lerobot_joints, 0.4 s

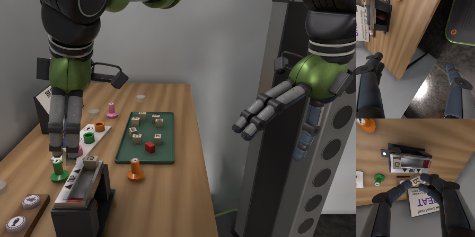R joints -41 19 71 -23 -102 -39, 495 97 143, 21 25 -95, 11 96 27, 14, tips 0 -16 145, 12 17 147, -12 12 145. L joints 1 -52 129 0 -87 -1, 189 223 156, 51 0 -86, -86 0 -51, 126, tips 0 75 145, 12 -74 147, -12 -74 147. Torso joints 814. Base. Camera 476 485 370, -36 -82 -44, -92 39 2
{"right_j1.pos": -41.3, "right_j2.pos": 18.9, "right_j3.pos": 70.9, "right_j4.pos": -22.8, "right_j5.pos": -102.1, "right_j6.pos": -39.5, "right_grip.pos": 11, "right_thumb_x.pos": 0.0, "right_thumb_y.pos": -15.9, "right_thumb_z.pos": 144.8, "right_index_x.pos": 11.5, "right_index_y.pos": 17.5, "right_index_z.pos": 146.6, "right_middle_x.pos": -11.5, "right_middle_y.pos": 12.2, "right_middle_z.pos": 145.0, "left_j1.pos": 0.8, "left_j2.pos": -51.9, "left_j3.pos": 129.5, "left_j4.pos": -0.2, "left_j5.pos": -86.8, "left_j6.pos": -0.9, "left_grip.pos": 100, "left_thumb_x.pos": 0.0, "left_thumb_y.pos": 75.2, "left_thumb_z.pos": 145.4, "left_index_x.pos": 11.5, "left_index_y.pos": -74.1, "left_index_z.pos": 146.5, "left_middle_x.pos": -11.5, "left_middle_y.pos": -74.1, "left_middle_z.pos": 146.5, "t1.pos": 814.2, "forward.pos": 0.0, "left.pos": 0.0, "turn_left.pos": 0.0}

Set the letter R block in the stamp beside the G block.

{"right_j1.pos": -45.5, "right_j2.pos": 19.9, "right_j3.pos": 68.2, "right_j4.pos": -36.3, "right_j5.pos": -93.0, "right_j6.pos": -73.8, "right_grip.pos": 0, "right_thumb_x.pos": 0.0, "right_thumb_y.pos": -11.7, "right_thumb_z.pos": 143.1, "right_index_x.pos": 11.5, "right_index_y.pos": 11.2, "right_index_z.pos": 144.6, "right_middle_x.pos": -11.5, "right_middle_y.pos": 12.5, "right_middle_z.pos": 145.1, "left_j1.pos": 0.8, "left_j2.pos": -51.9, "left_j3.pos": 129.5, "left_j4.pos": -0.2, "left_j5.pos": -86.8, "left_j6.pos": -0.9, "left_grip.pos": 100, "left_thumb_x.pos": 0.0, "left_thumb_y.pos": 75.2, "left_thumb_z.pos": 145.4, "left_index_x.pos": 11.5, "left_index_y.pos": -74.1, "left_index_z.pos": 146.5, "left_middle_x.pos": -11.5, "left_middle_y.pos": -74.1, "left_middle_z.pos": 146.5, "t1.pos": 814.2, "forward.pos": 0.0, "left.pos": 0.0, "turn_left.pos": 0.0}
